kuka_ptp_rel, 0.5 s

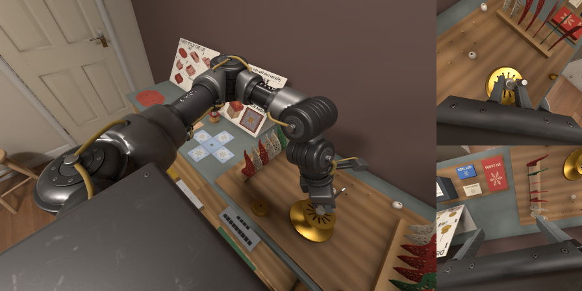R joints 133 -7 123 79 75 47 -155, 564 -386 348, 0 0 -100, 0 100 0, 110. L joints 91 20 -91 121 -62 -19 -56, 470 -7 141, 25 -48 -84, -89 -46 0, 22. Torso joints 755. Base. Camera 106 58 592, 48 50 -72, 72 -69 0

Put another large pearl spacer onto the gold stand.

R: PTP_REL {A1 0.03, A2 -0.05, A3 -0.06, A4 0.10, A5 0.01, A6 -0.04, A7 -0.06}
L: PTP_REL {A1 0.25, A2 0.22, A3 0.18, A4 0.35, A5 -0.11, A6 0.20, A7 0.24}
L: GRIP(38.3)
